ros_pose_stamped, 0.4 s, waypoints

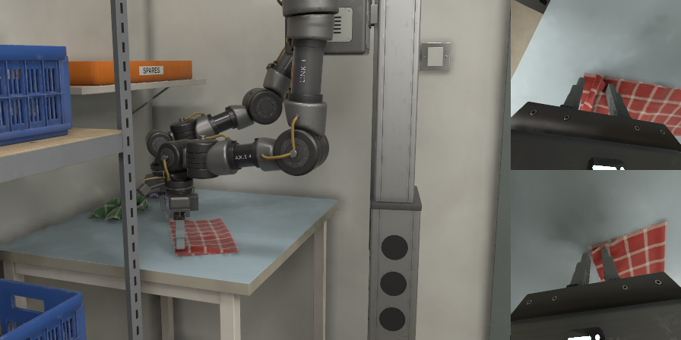R 500 -64 810, -11 -9 -99, -94 -32 13, 22. L 386 189 812, 1 0 -100, 34 -94 1, 40. Base. Camera -78 1489 1236, 21 -96 -18, -98 -21 -1
right_pose: {position: {x: 0.4996, y: -0.0638, z: 0.8097}, orientation: {x: 0.814, y: -0.577, z: -0.019, w: 0.067}}
right_gripper: {position: 0.0218}
left_pose: {position: {x: 0.3865, y: 0.1886, z: 0.8122}, orientation: {x: 0.985, y: 0.173, z: 0.006, w: 0.002}}
left_gripper: {position: 0.0404}
base: {forward: 0.0000, left: 0.0000, turn_left: 0.000}

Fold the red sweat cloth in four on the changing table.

right_pose: {position: {x: 0.4948, y: -0.0740, z: 0.8500}, orientation: {x: 0.763, y: -0.647, z: -0.002, w: 0.007}}
left_pose: {position: {x: 0.3899, y: 0.1724, z: 0.8551}, orientation: {x: 0.984, y: 0.174, z: 0.028, w: 0.013}}
